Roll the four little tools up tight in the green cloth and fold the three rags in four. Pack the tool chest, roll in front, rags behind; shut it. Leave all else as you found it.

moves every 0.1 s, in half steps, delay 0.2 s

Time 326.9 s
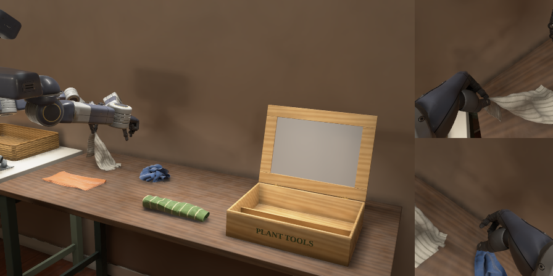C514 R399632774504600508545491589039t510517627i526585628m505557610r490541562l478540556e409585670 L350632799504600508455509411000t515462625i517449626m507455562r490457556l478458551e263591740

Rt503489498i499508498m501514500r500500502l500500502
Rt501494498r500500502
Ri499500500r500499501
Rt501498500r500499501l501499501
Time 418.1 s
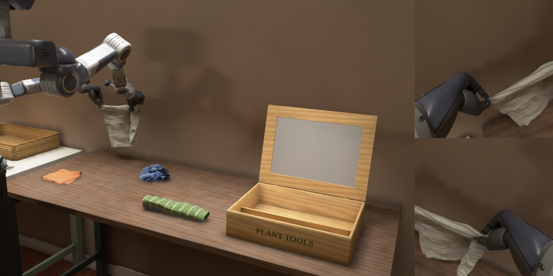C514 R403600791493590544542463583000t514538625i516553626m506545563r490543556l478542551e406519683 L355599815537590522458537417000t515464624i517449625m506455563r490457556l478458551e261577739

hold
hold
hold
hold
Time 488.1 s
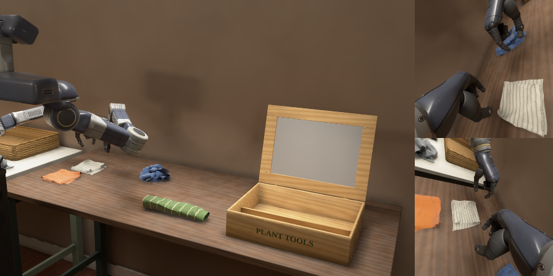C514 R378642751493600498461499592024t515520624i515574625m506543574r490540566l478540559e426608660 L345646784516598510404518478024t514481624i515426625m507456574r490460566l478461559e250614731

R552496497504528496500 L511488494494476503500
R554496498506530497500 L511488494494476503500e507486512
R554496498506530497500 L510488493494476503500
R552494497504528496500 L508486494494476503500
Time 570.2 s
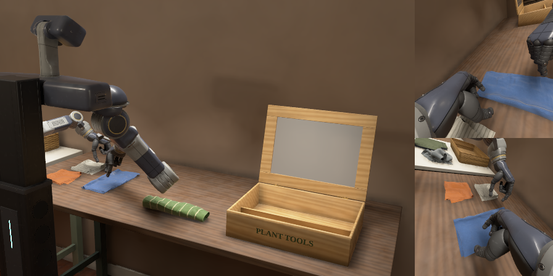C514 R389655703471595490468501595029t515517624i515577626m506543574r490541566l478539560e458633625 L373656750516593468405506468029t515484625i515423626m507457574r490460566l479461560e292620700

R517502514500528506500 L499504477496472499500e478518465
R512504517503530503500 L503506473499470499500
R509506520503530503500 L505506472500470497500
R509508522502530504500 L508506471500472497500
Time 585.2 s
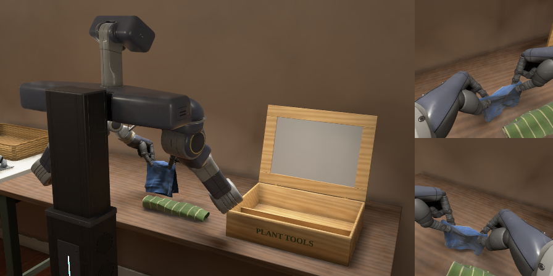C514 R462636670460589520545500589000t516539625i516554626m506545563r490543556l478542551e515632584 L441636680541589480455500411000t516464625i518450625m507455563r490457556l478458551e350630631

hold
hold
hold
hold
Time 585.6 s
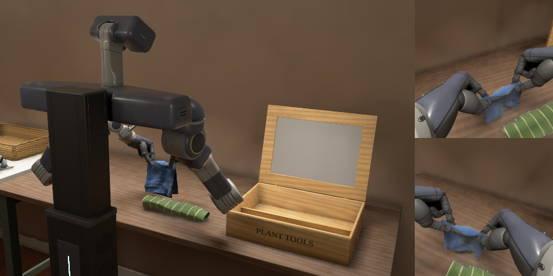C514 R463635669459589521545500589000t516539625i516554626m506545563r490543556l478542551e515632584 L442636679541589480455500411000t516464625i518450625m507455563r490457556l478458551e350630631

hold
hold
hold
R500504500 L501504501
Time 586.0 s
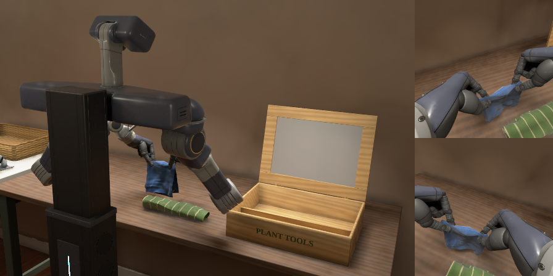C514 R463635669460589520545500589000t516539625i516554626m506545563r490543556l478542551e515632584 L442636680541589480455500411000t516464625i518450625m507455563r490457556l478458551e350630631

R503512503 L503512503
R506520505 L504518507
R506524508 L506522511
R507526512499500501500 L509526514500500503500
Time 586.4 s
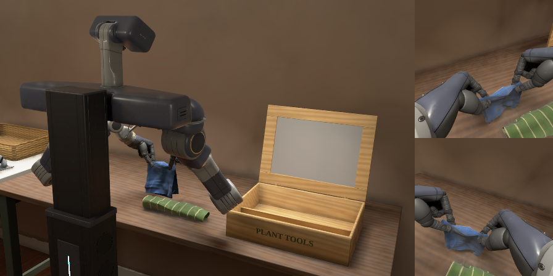C514 R463637670460589520545500589000t516539625i516554626m506545563r490543556l478542551e515633583 L442637680541589480455500411000t516464625i518450625m507455563r490457556l478458551e351630631

R510526515497500503500 L509526517497500503500
R512524519494502503500 L512524519494500503500
R512522522493502504500 L512520522493500504500
R513518524493500504500 L512520525493500504500
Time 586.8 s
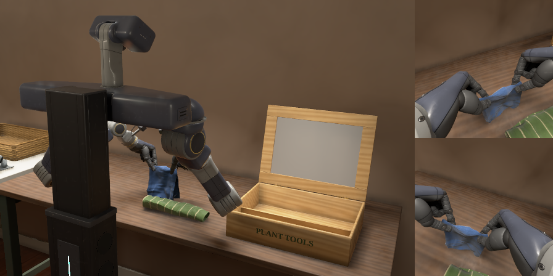C514 R465642673459589519545501590000t516539625i516554626m506545563r490543556l478542551e514634582 L444643684540589479455499411000t516464625i518450625m507455563r490457556l478458551e352631631

R513520524492500503500 L512520525492500503500
R513520524490500505500 L513518524492500503500
R513520524492500506500 L512518522493500504500
R512520522493500504500 L512520522493500504500e512482531
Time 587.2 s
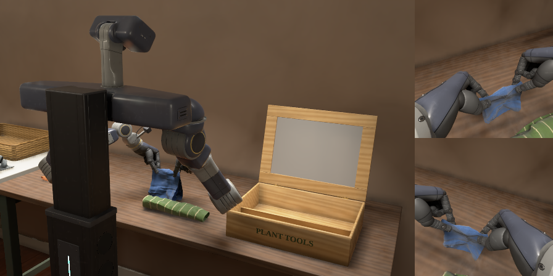C514 R467647678456589514545508589000t516539625i516554626m506545563r490543556l478542551e514632585 L446647689537589473455492411000t516464625i518450625m507455563r490457556l478458551e355629637

R512520522494500503500 L512522522492500503500
R515520522494500503500 L513520524493500504500
R512520522493500504500e503482520 L513520524493498504500
R513520524492500503500 L511520524493498504500
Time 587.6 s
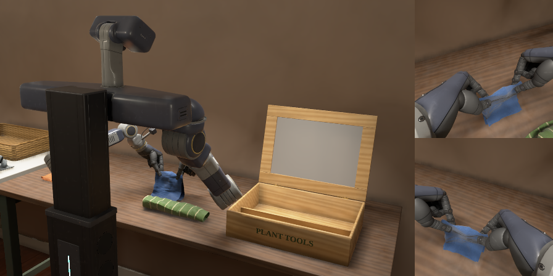C514 R470652683453588509545515588000t516539625i516554626m506545563r490543556l478542551e514630588 L449652694534588468455486412000t516464625i518450625m507455563r490457556l478458551e358626643

R513522524492500503500 L511522524494500503500
R512522522494500503500 L512522522494500503500
R513520521494500503500 L512520522493500504500
R515520522493500504500 L513520524492500503500
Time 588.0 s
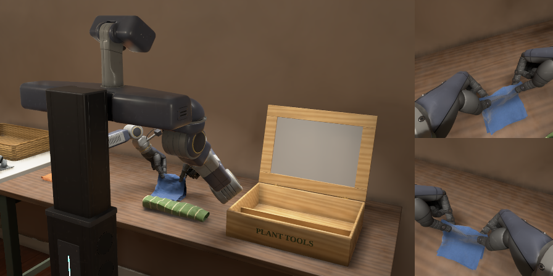C514 R472656689451587504544521587000t516539625i516554626m506545563r490543556l478542551e514626592 L451656699532587463456479413000t516464625i518450625m507455563r490457556l478458551e363623648

R512522522493500504500 L513520524494500503500
R513520524494502503500 L512520522494500503500
R512520522493502502500 L512522522493500504500
R512520522492500503500 L512520522493498504500
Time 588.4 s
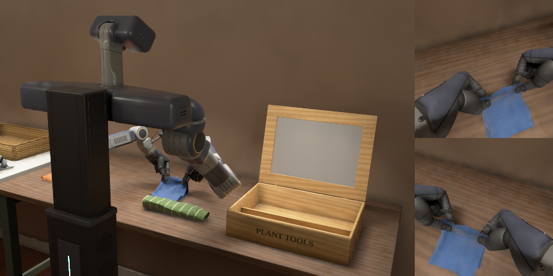C514 R475662695448585498543528586000t516539625i516554626m506545563r490543556l478542551e513623597 L454662705529586457457472414000t516464625i518450625m507455563r490457556l478458551e369621653

R513520521493500504500 L512520522494498503500
R512520519494500503500 L512520519494500503500
R510516518496500502500 L509516517494500503500
R509510511496500502500 L507510512496500502500
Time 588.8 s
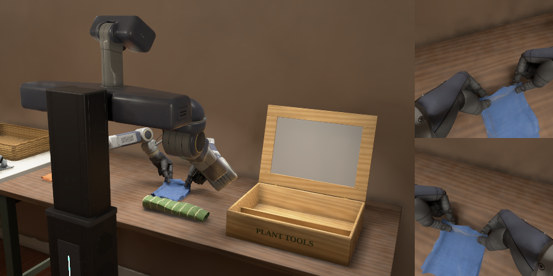C514 R478667700446584493542534584000t516539625i516554626m506545563r490543556l478542551e510619602 L457667710527584453458466416000t516464625i518450625m507455563r490457556l478458551e376618657

R506506505 L504506507499500501500
hold
hold
R500498497 L500498497
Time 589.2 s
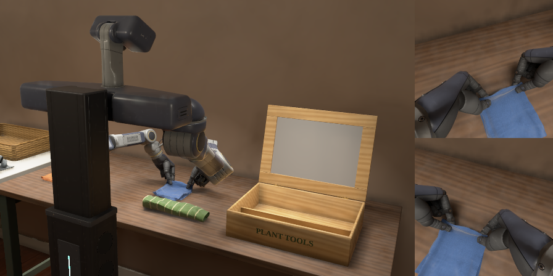C514 R480670703444583491542537583000t516539625i516554626m506545563r490543556l478542551e507615607 L459670714525583450458463417000t516464625i518450625m507455563r490457556l478458551e381616659

hold
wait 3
L499498499
hold
hold
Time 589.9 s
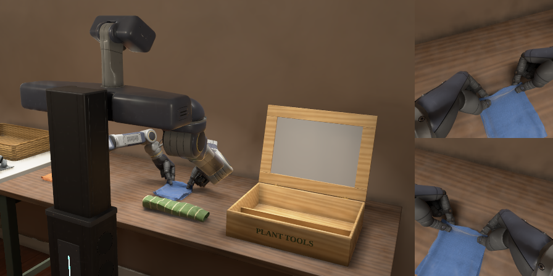C514 R480670703445583491542537583000t516539625i516554626m506545563r490543556l478542551e506615607 L459670714525583450458463417000t516464625i518450625m507455563r490457556l478458551e381616659

R500498497
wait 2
R503496500t500518493i503482493m500500501r500500501l500500501 L501496501t500482494i501516493m500500501r500500501l500500501
R504494504t499504497i501496497m500499505r500499504 L504494504t499494497i499501498m500501505r500501504l501501503
R504492504t499489499i499513500m500498508r500498508l501499504 L503494506t499508499i497485500m500501509r500502508l501502507
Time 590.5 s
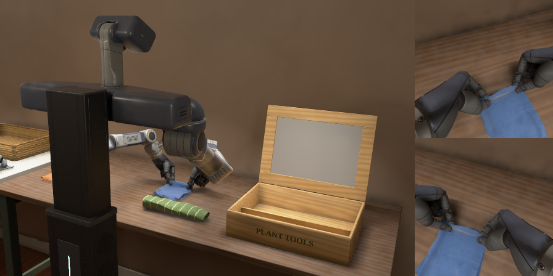C514 R480670703445583491542537583000t516539625i516554626m506545563r490543556l478542551e506615607 L459670714525583450458463417000t516464625i518450625m507455563r490457556l478458551e382616659

R504494504t499484500i499517500m500499506r500499506l501498505 L503494506t498514500i496479501m500499507r500502505l500502505
R504494504t499483500i499518499m500500503 L503494506t499516500i497480499m500500506r500500502
R504494504t499491500i499508499m500500502r500500502 L504494504t499508500i498490499r500500502l500500502
R504494504t500497500m500500502r500500502l500500502 L504494504t500502500i499498499m500501503
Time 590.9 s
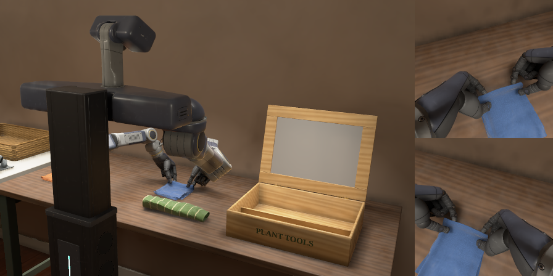C514 R481669705444583491542537583013t515528625i515567626m506543570r490541563l479540555e506613608 L459669716525583450458463417013t515473624i516434626m507455571r490459562l478461557e383614660

R504494504m500500502 L504494504
Rt500501500m500500502r500499501l500500502 L503496503r500500502l500500501
Rm500500502r500499501
R500498497 L501498496500500500500
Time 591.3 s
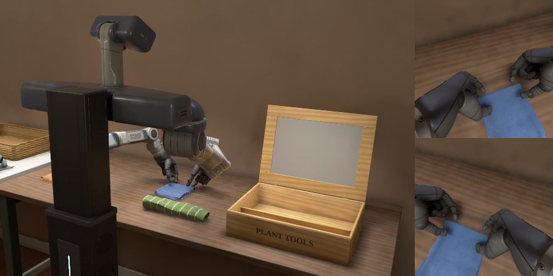C514 R482668707445583491542537583021t515522624i515572625m506543572r490541565l478540558e505611610 L460669718525583450458463417020t515478624i515428625m507456574r490459564l478460558e385613661

Rm500501501l501499501 Ll501500501
L500498497r500501501
hold
R501496496 L500496497
R501488496503500500500 L500488497503500500500
R500478497506500497500 L500478497506500497500
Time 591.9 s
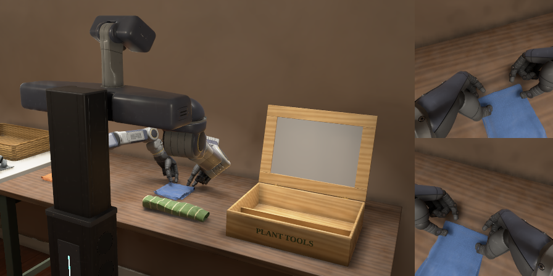C514 R482668707445583491542537583021t515523624i515572625m507544574r490540566l479539559e504611610 L460668718525583450458463417020t515478624i515428625m507456574r490460566l479461560e386613661

R501464496510500495500 L501466496510500495500e479496502
R500456494513500495500 L498458496511500494500
R502456486512500493500e529510481 L500454489514500494500
R502458477512500493500 L499458480514500494500
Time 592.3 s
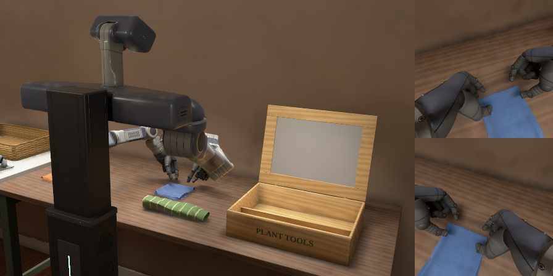C514 R482663707447584496543532585021t515523624i515572625m507544574r490540566l479539559e507613608 L461663718527585454457468415020t515478624i515428625m507456574r490460567l479461560e382613661

R502464466511500494500 L498464470513500495500
R501470455511500494500 L496468461511500497500
R503472450511500494500 L494470453513502495500
R501474449511500494500 L496474449513502495500
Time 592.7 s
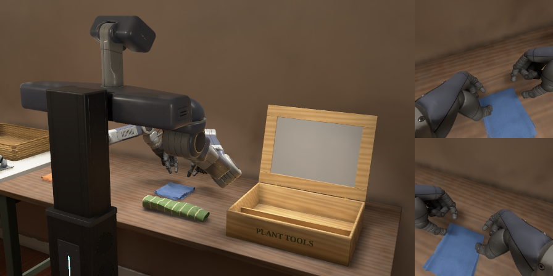C514 R482655702451587503544521587021t515523624i515572625m507544574r490540566l479539559e514617602 L460655714531588463456479413020t515478624i515428625m507456574r490460567l479461560e374615659

R500474448510498493500 L497474451511500497500
R501474449510498493500 L496472452510500495500e472512480
R504474449508500494500 L494474451510500495500
R501474449508500494500e516518463 L494474453511500497500
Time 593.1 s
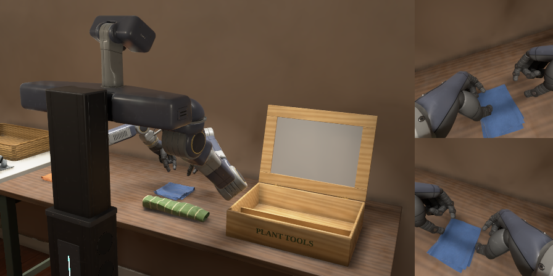C514 R482649692456589511545511589021t515523624i515572625m507544574r490540566l479539559e518624592 L459649704534590471456488411020t515478624i515428625m507456574r490460567l479461560e367619653

R500476453508498494500 L496478455511502497500
R502480460508498494500 L497480462510502495500
R502486472507500496500 L498484470507500498500
R501490479 L497488480504500498500
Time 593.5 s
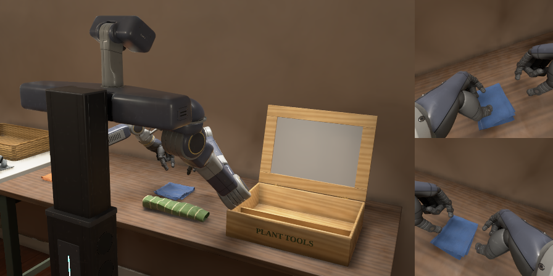C514 R483644682461590517545503589021t515523624i515572625m507544574r490540566l479539559e521629584 L458644695537591479455497411020t515478624i515428625m507456574r490460567l479461560e361623648

L498494490
R500498494
hold
hold
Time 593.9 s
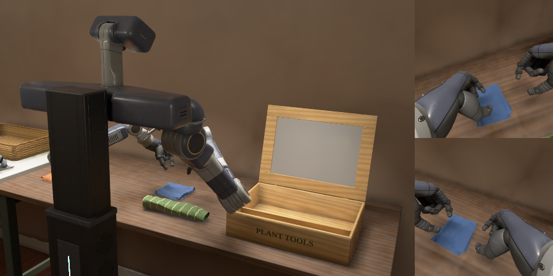C514 R483642679462590519545500589021t515523624i515572625m507544574r490540566l479539559e521631580 L457642692538591481455500411020t515478624i515428625m507456574r490460567l479461560e360625645

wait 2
Lt500501500i500499501
Lt500508501i501490502m499499510r500501504l500501501
Lt500520502i500479502m498491532r499499524l501503513
Lt500528500i504475500m497463547r496472550l499492537
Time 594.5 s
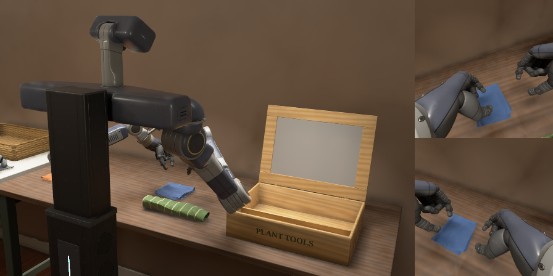C514 R483642678462591519545501589021t515523624i515572625m507544574r490540566l479539559e521631580 L457642692538591481455500411021t515478624i515427626m507456575r490460567l479461560e360625645

Lt500526497i505478497m497441538r496439549l495459546
Li505487497m499448518r498441528l491438529
Li503493498m501474503r501460505l494448507
Lm501490499r501483498l498474495
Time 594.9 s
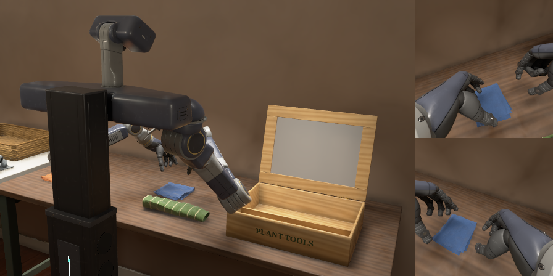C514 R483642678462591519545501589021t515523624i515572625m507544574r490540566l479539559e521631580 L457642692538591481455500411087t515507624i519399626m503412626r486421623l476439606e360625645

Ll501491496
Ll500494497
Rt500497501i500503502m500500504r500500501
Rt500487502i500512502m499501518r500498510l500500502
